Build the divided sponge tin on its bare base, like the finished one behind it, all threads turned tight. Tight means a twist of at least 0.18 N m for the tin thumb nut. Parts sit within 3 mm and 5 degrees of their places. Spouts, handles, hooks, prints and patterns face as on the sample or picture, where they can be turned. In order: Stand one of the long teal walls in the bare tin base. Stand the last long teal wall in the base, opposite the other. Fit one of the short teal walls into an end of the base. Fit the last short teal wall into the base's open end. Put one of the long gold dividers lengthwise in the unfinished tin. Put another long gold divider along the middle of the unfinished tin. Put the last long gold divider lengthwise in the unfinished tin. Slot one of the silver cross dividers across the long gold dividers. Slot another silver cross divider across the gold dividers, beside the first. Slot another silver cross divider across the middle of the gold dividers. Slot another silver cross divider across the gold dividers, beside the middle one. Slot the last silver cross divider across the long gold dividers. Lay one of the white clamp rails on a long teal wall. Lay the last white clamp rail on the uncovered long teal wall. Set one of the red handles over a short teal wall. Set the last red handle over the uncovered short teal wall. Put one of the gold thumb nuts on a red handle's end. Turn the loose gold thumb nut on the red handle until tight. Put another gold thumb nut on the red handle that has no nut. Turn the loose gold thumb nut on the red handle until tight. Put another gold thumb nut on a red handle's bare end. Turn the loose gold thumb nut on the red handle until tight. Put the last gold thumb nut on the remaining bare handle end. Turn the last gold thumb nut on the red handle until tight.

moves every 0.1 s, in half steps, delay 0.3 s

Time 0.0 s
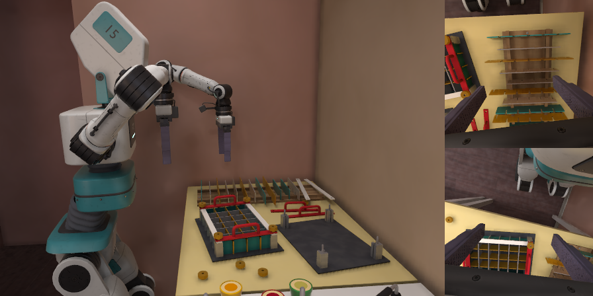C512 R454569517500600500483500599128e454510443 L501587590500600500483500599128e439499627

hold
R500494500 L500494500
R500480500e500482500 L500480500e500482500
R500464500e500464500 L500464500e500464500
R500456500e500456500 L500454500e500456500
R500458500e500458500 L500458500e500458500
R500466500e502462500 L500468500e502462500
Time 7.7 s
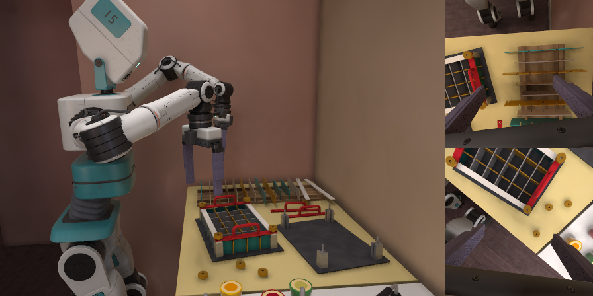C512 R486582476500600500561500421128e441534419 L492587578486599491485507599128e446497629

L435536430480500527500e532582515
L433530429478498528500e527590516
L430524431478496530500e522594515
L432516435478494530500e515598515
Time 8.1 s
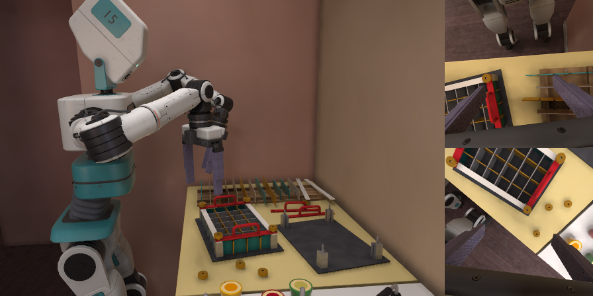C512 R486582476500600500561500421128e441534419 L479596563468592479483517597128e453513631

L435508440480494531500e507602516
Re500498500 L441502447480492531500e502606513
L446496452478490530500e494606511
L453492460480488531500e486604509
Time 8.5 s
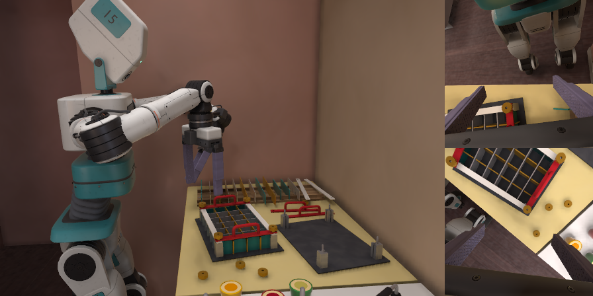C512 R486582476500600500561500421128e441534419 L464600548449578464475527593128e457534634

L461488470481486531500e478602508
L468486477481486531500e470598508
L502496502498500500500
R501496504
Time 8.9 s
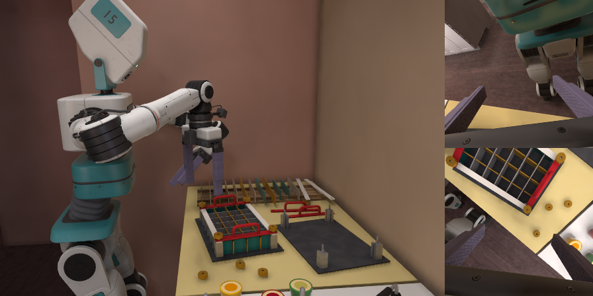C512 R486582475500600500561500421128e441534418 L454599539438561450462532587128e455554636

hold
hold
L503500507
L502500500
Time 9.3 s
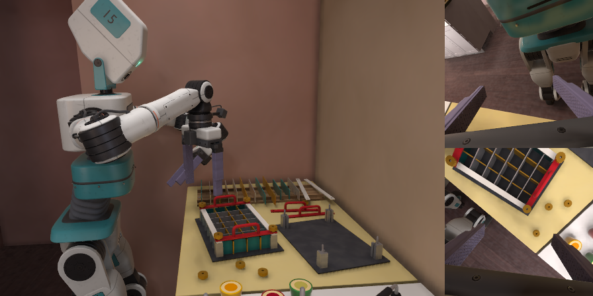C512 R486582475500600500561500421128e441534419 L454598539438560450462533586128e455554636

L501500494
L502500488
L501500484
hold
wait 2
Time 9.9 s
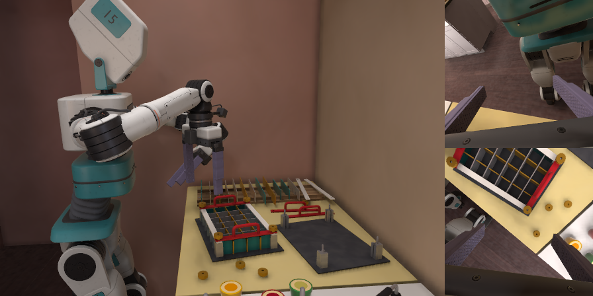C512 R486581476500600500561500421128e441534419 L455598537438560449462533586128e456554634

hold
hold
Le494526499
Le489552492
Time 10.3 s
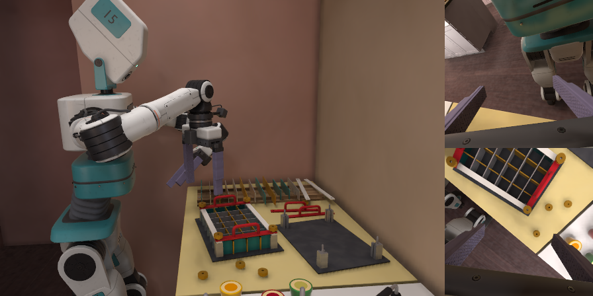C512 R486581476500600500561500421128e441534419 L454598536438560450462533586128e456554634

Le486562487
Le485562483
Le484562478
Le480560476
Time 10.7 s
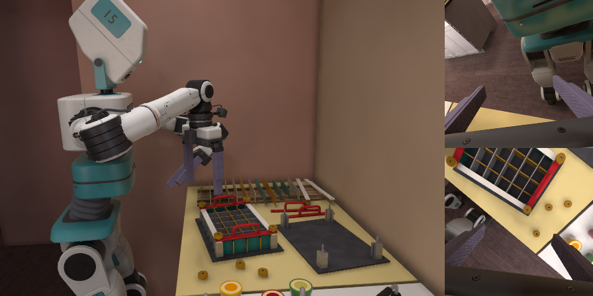C512 R486581476500600500561500421128e441533419 L454598536438560449462533586128e454563632

Le480558467
Le481554463
Le482544466
hold
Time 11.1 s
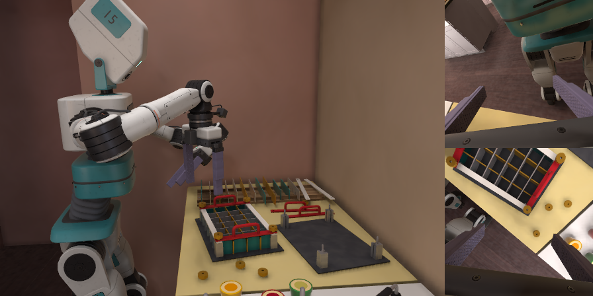C512 R486581476500600500561500421128e441534419 L454598536438560449462533586128e450576627

hold
hold
B500500496
B501500483
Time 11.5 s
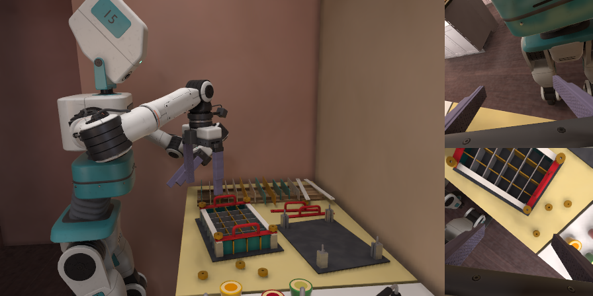C512 R486581476500600500561500421128e441534419 L454598536438560450462533586128e448582622

B503500465
R498500498 B504500450
B504500444
R498500498 L498500498 B503500448
R500500500 B502500461
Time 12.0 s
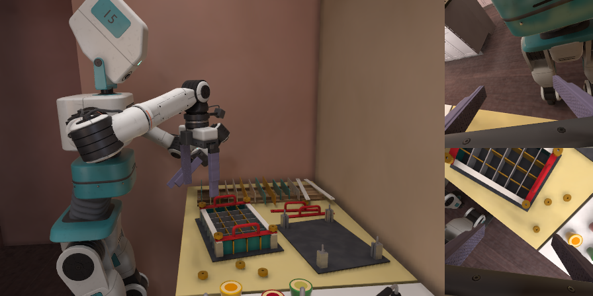C512 R481581469500600500555500417128e430534414 L454598531435560454468533589128e456582616

B501500480
R502500502 L502500502
hold
R502500502
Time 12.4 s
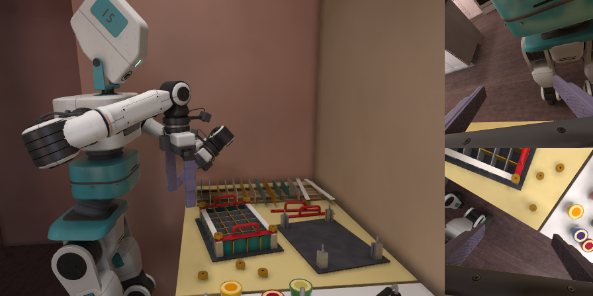C512 R471581456500600500543500410128e415534409 L453598521429561464481533592128e465582607

L500500500
hold
hold
L482478480490492508460e500500512
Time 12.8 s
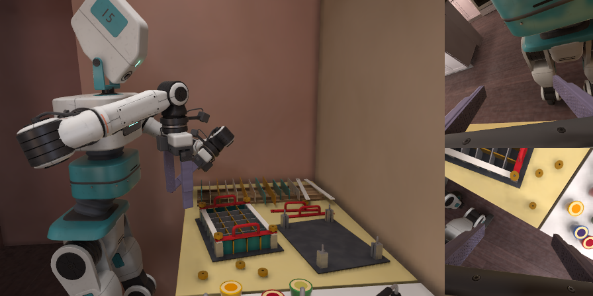C512 R471581456500600500543500410128e416534409 L453598521429561464481533592128e465582607

L466456458480486516460e492510519
L460446455476484520460
L463440460475482522460
L468436465477482524460
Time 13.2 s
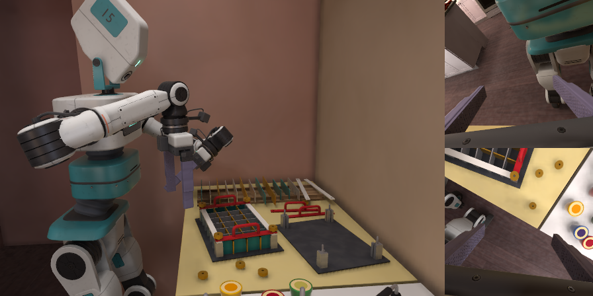C512 R471582456500600500543500410128e416534409 L449594517428553456474538589115e464582609

L471432472478484526460
L472428476478484526476
L477434481481486525500
L487458491487492516500
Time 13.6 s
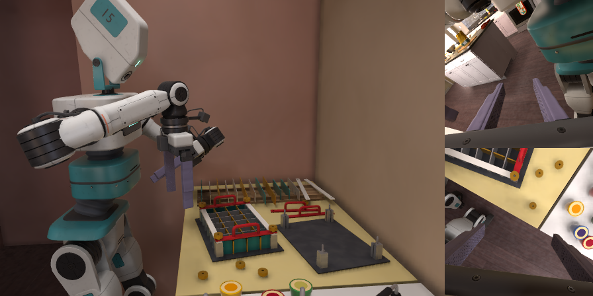C512 R471581456500600500543500410128e416534409 L442580509427532439456546577035e458590611

hold
hold
hold
L491468496493494513500
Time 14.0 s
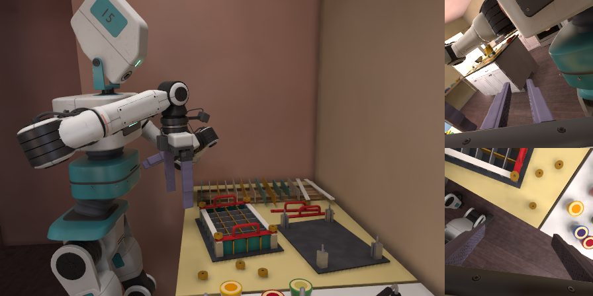C512 R471581456500600500543500410128e416534409 L439570507429517432445548569030e455594611

L485436495485490524500
L486424499482488527500
L489422502482488529500
L492424509481488531500
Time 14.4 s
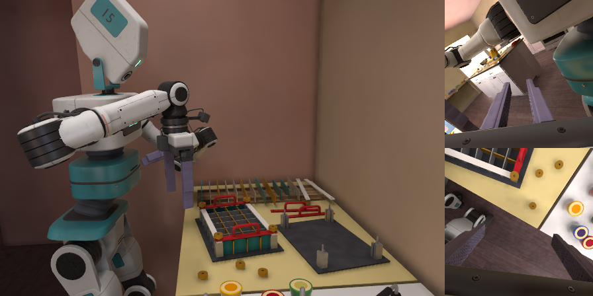C512 R471582456500600500543500410128e416534409 L437564506431507428439546564030e452596612

L495424513481490531500
L498424518483492531500
L500426520483492531500
L503430525483492531500
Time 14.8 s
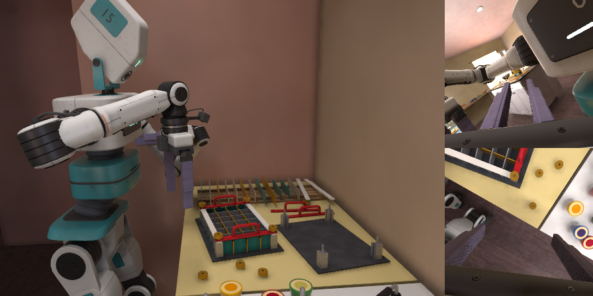C512 R471581456500600500543500410128e416534409 L436547508439483423424539552030e445602613

L504430529483494533500
L507432534483496533500
L509436536485496534500
L511440539485496532500
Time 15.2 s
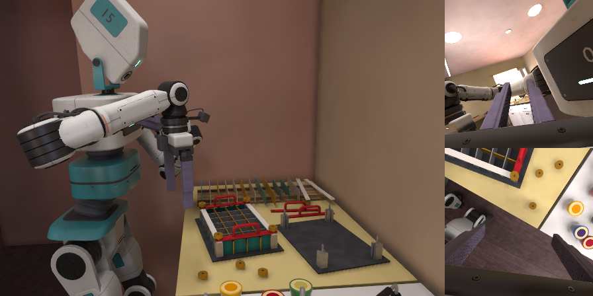C512 R471581456500600500543500410128e416534409 L436531513450460423413525544030e438606613

L512442543485498532500
L513444546485498534500
L515448548485498534500
L517452548483500533500
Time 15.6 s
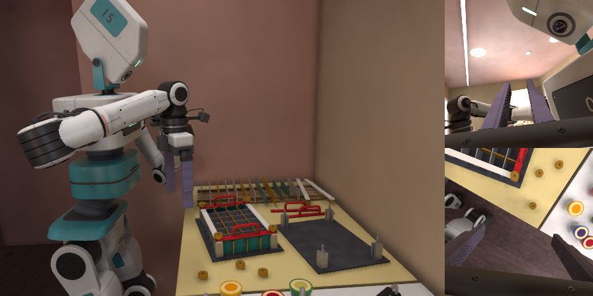C512 R471581456500600500543500410128e416534409 L438518522464441427408507540030e431610614

L515458546485502532500
L509474528490502518500
L504492511497500505500
hold
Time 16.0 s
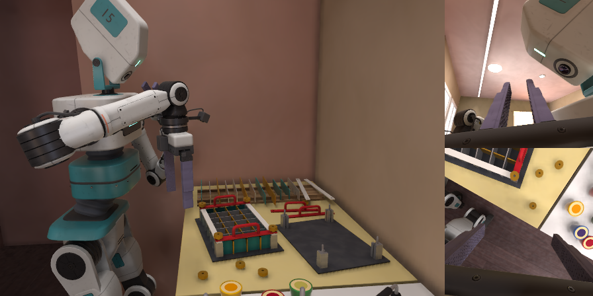C512 R471582456500600500543500410128e416534409 L442507532481427434409488540030e423612616

hold
B500500499
B502500489
B507500472
L500500498 B511500456
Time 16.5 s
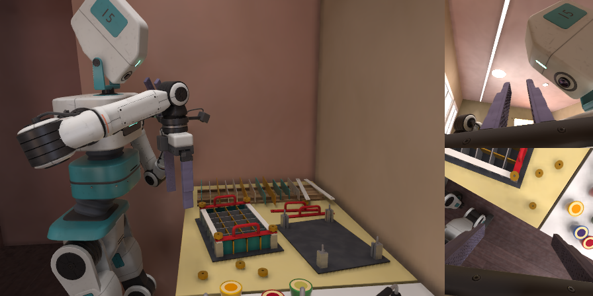C512 R471581456500600500543500410128e416534409 L442506534483425435409486540030e422613616

R500502498 L501500496 B513499446
R498500498 B513499445
B511499453
B507500469
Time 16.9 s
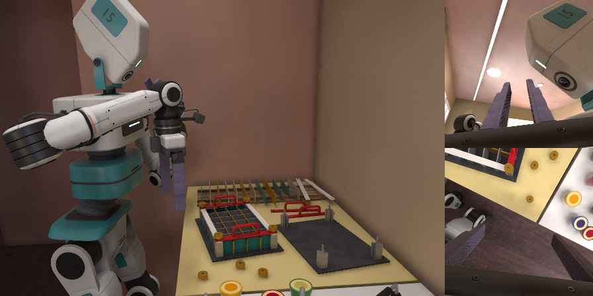C512 R466582448500600500534500406128e403534406 L444506528477425437414486548030e435613611

R502500502 B503500489
L499500504 B505500510
R502500502 B512500529
B521501545
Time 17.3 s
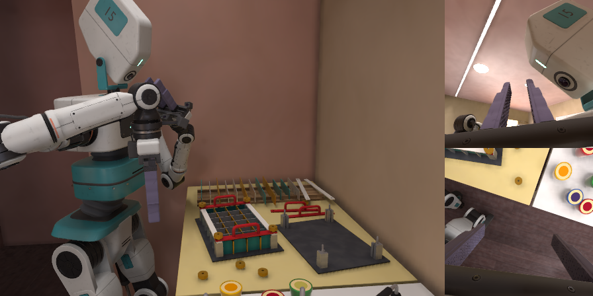C512 R457582438500600500522500403128e392534405 L446506520469425441420486559030e444613605

R506502501 B527502556
R504500503 B530502563
L502500502 B531502564
B528501559
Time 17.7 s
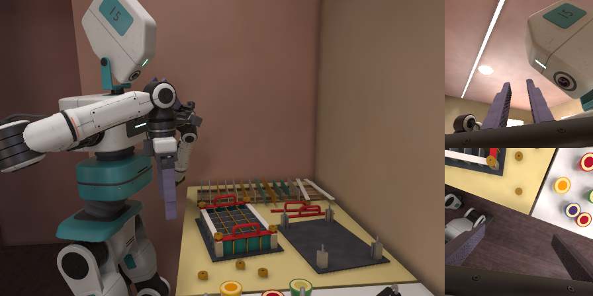C512 R474582444500600500532500405128e418534404 L454506524475426438415486550030e444613609

B523501548
B515501533
B507500516
R496498497 B501500507
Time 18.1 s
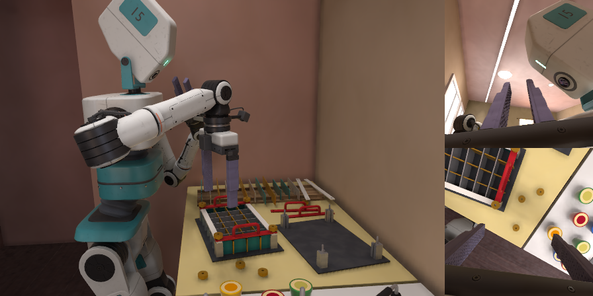C512 R504582459500600500549500413128e455534409 L470506534487426434407486534030e444613616

R497500495 L497498495 B499500510
B498500520
R502500502 L502500502 B499500531
B499500540
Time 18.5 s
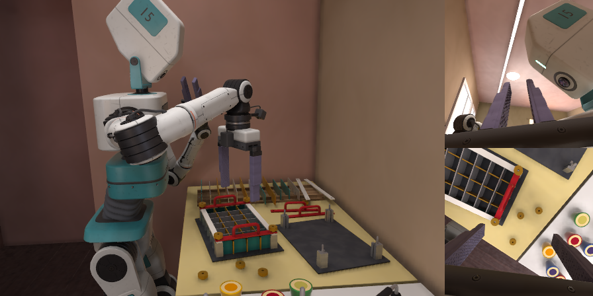C512 R510581464500600500553500415128e461534411 L472506537491426434405486529030e443613617

R502500502 B499500548
B498500556
L500500502 B498500563
B497500569
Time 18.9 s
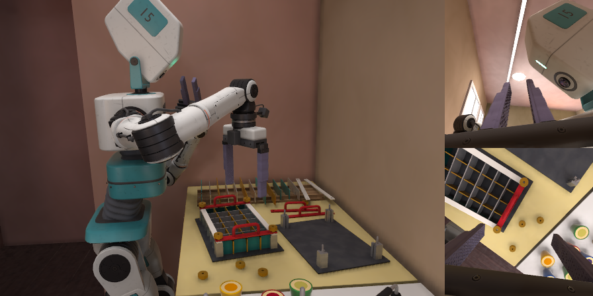C512 R517582474500600500562500421128e476534417 L472506543497426433403486519030e433613620

B497499573
B497499576
R500500500 B497500579
B497500580
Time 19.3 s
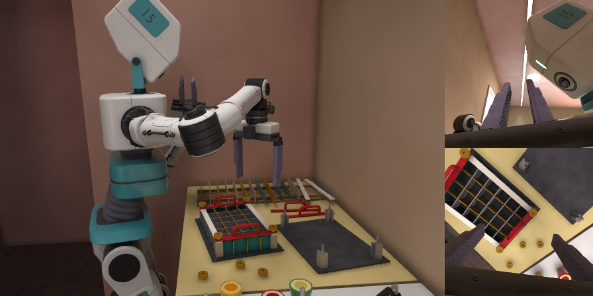C512 R527582496500600500576500435128e499534433 L469506555511426434401486499030e415612622

B497500580
B498500579
R500500500 B498500576
B497500572
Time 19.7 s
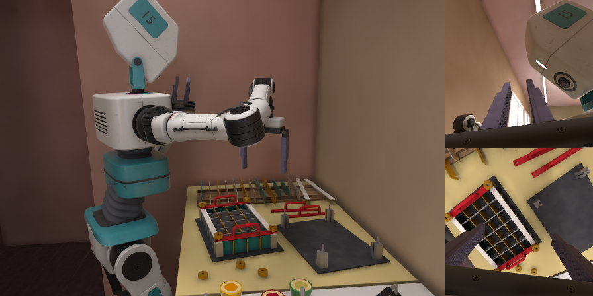C512 R534582524500600500589500455128e521534456 L463506567526426439404486476030e394612620

B497500568
B498499563
B498499556
B498500548
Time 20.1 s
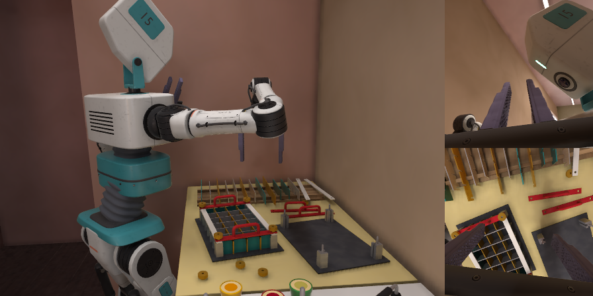C512 R533582552500600500597500477128e537534482 L455506578540426446412486454030e376612613

R500500498 B499500539
B499500530
R502500498 L502500498 B499500521
B499500512
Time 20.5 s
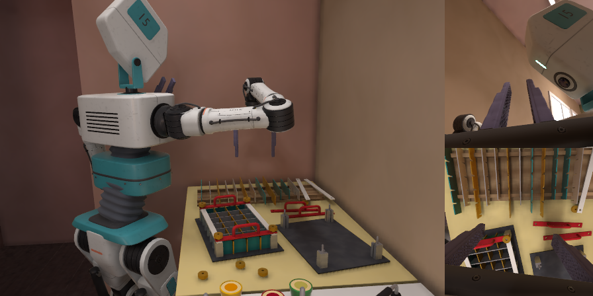C512 R529582571500600500600500493128e543534501 L448506584548426453421486441030e365612607

R500500498
R500500498
hold
hold
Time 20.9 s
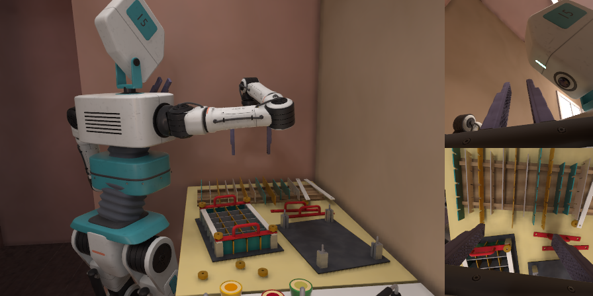C512 R527581577500600500600500499128e545534506 L445506585550426456424486436030e362613604

hold
R505488513500498500460
R512478533500498500460
R518482561500498500460
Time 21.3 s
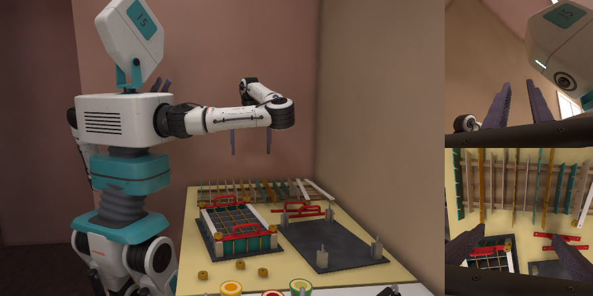C512 R527581577500600500600500498128e545534506 L445506585550425456424486437030e363613604

R526494581500496500500
R531516590500496500460
R529538589500496498460
R525564577502496498460
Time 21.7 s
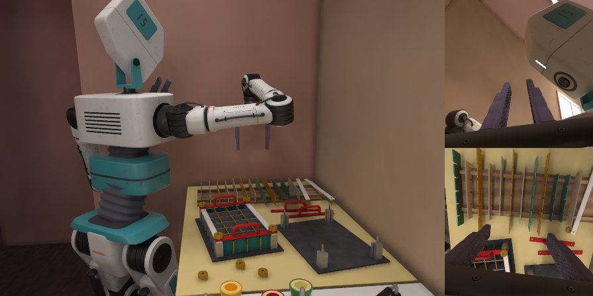C512 R531578589500600500600500501088e546532518 L445506585550425456424486436030e363613604

R520584561502496498472
R516598542e498528530
R511604529500498498500e498528518 Le500500500
R507602518502496498500e498530510
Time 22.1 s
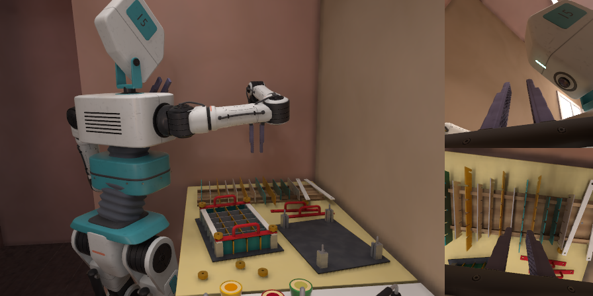C512 R537591605500600499600500503020e545535532 L445506585550425456424486436030e363613604

R504594509502496500500
R501574504
R500552502
R500526500
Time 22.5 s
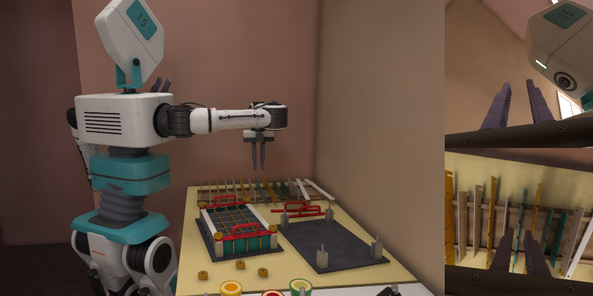C512 R538612610500600499600500506020e545541535 L445506585550425456424486437030e363613604

hold
hold
hold
R500510500500498498500
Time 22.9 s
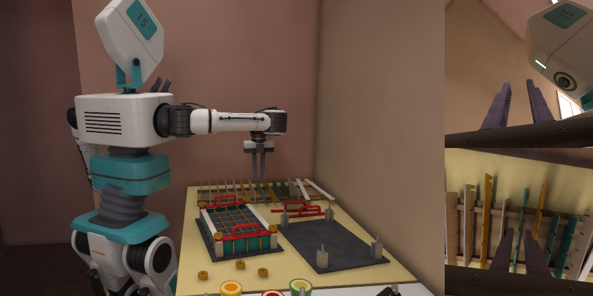C512 R539619610500600500600500506020e544544536 L445506585550426456424486436030e363613604

R500522500
R498532500
R500532502
R500526500
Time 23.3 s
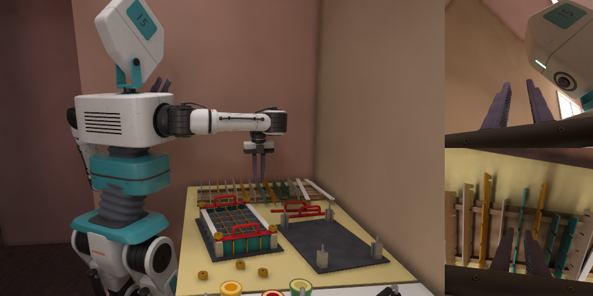C512 R539622610501600500600499507020e544545536 L445506585550426456424486436030e363613604

R500516500
hold
hold
R500500500500500500480
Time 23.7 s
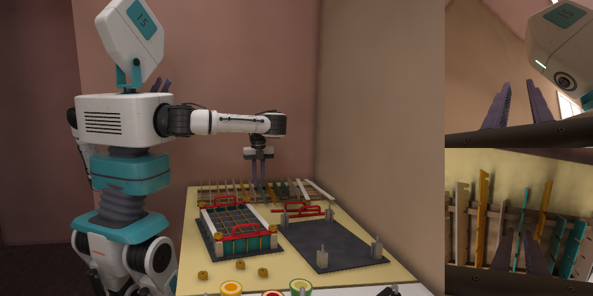C512 R539627610501600500600499507020e544547536 L445506585550426456424486436030e363613604

hold
hold
hold
hold
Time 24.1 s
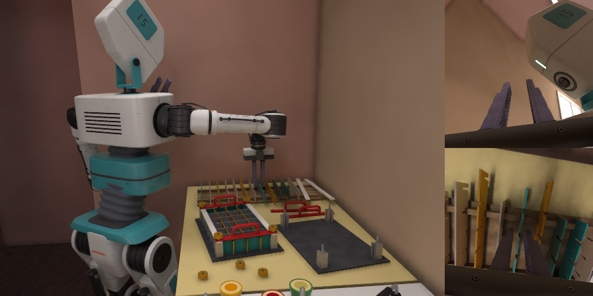C512 R538627610501600500600499507007e544547536 L445506585550426456424486436030e363613604

hold
R500482500
R500458498
R501434494
R503422486500498500500
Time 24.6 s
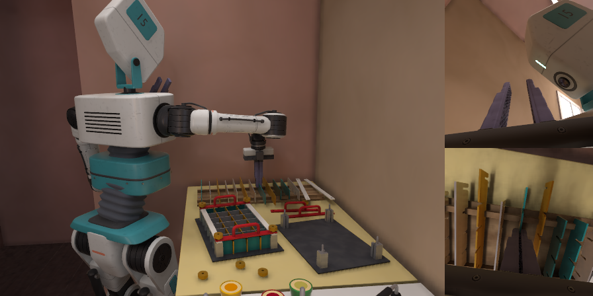C512 R539626610501600500600499507002e544547536 L445506585550426456424486437030e363613604

R507432456
R511450425500496502500
R515468405500496502500
R516480401498496502500
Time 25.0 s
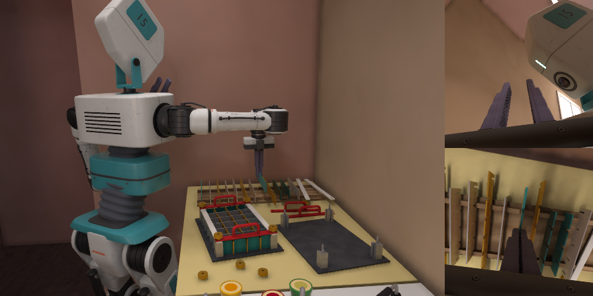C512 R539611606501600500600499508002e545542530 L445506585550425456424486437030e363613604

R516488399498496500500
R516492399498496500500
R516498399498496502500
R516500399498496502500
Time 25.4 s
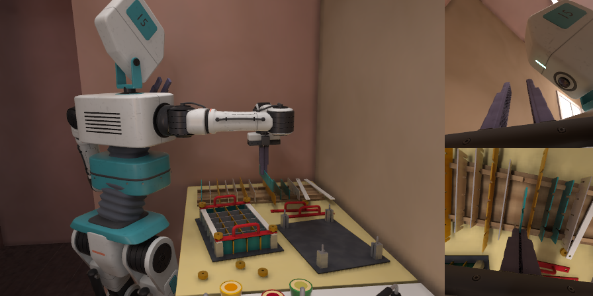C512 R543606584501600501599499511002e545540509 L445506585550426456424486437030e363613604

R516500399
R516500399498496500500
R516500399e452498413
R516500399498496500500e445502418
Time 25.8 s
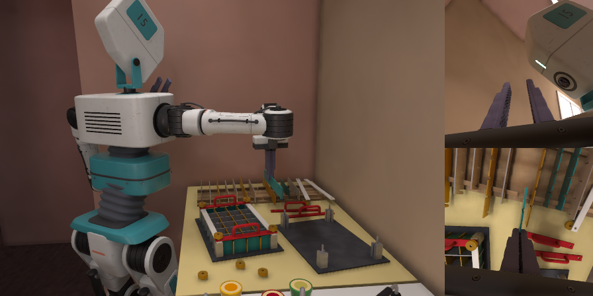C512 R547606559500600501599500514002e539539487 L445506585550426456424486437030e363612604

R516500399500496500500e440502423
R516500399500496500500e435502430
R516500399498496502500e437500438
R516500399e435502446
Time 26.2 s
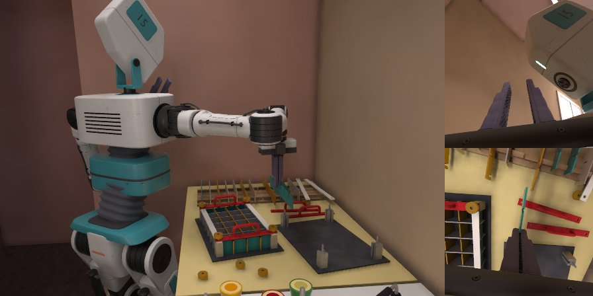C512 R550606540501600501599499517002e526539468 L445506585550426456424486437030e363613605

R516502399498496500500e434500452
R516504399e435500456
R515508405498496500500e444500466
R513512417498496500500
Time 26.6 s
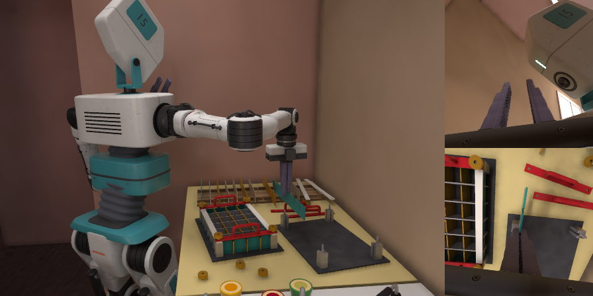C512 R553606518500600501598500520002e511539455 L445506585550426456424486437030e363613604

R510516441498496500500
R505518464
R503512484
hold
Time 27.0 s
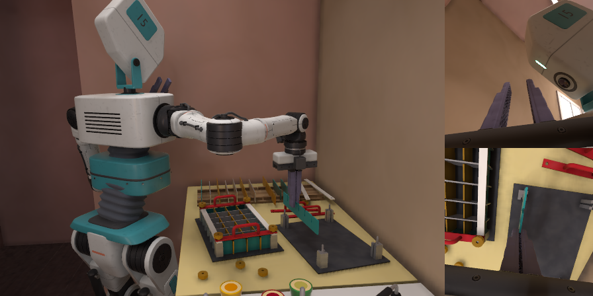C512 R556609500500600500597500523002e500539450 L445506585550426456424486437030e363613605

hold
R500500500
hold
R502502502
R502504502
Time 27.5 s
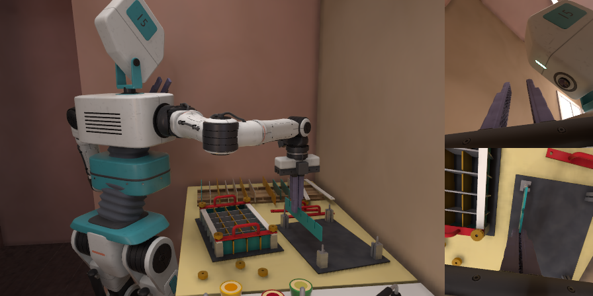C512 R557610498500600500597500523002e499539449 L445506585550426456424486437030e363613605

R502506502
R500510500
R500510500
R500510500
R500510500
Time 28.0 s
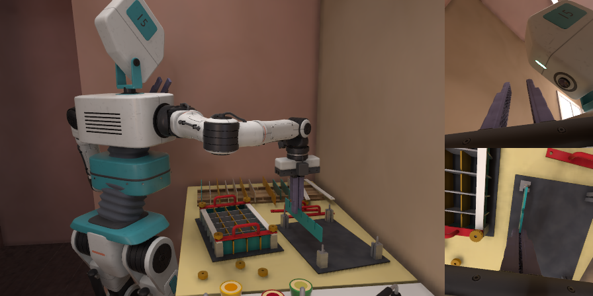C512 R557612498500600500597500523002e500539449 L445506585550426456424486436030e363613605

R500512500
R500510500
R500510500
R500510500e500506502
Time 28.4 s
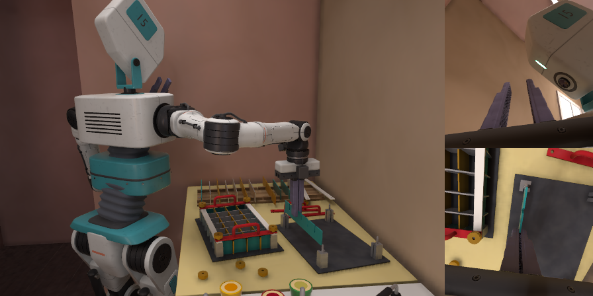C512 R557614498500600500597500523002e500539450 L445506585550426456424486436030e363613605

R500512500e500508500
R500512500
R500510500
R500510500
